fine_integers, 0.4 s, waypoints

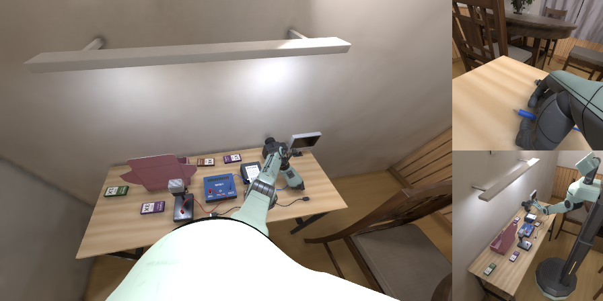R 461 -525 4, 7 -43 -90, -99 -17 0, 14, tips 22 33 129, 23 80 130, 8 52 89, -14 48 80. Base. Camera 105 -15 852, 63 -12 -77, -19 -98 0
46085,-52518,363,21421,-18108,4947,1366,2192,3325,12906,2307,7954,13035,827,5248,8905,-1354,4826,7956,0,0,0

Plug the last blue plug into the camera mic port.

46042,-52559,-93,21431,-18117,4969,1356,2217,3292,12899,2322,7935,13038,827,5262,8883,-1358,4887,7921,-1,0,-3
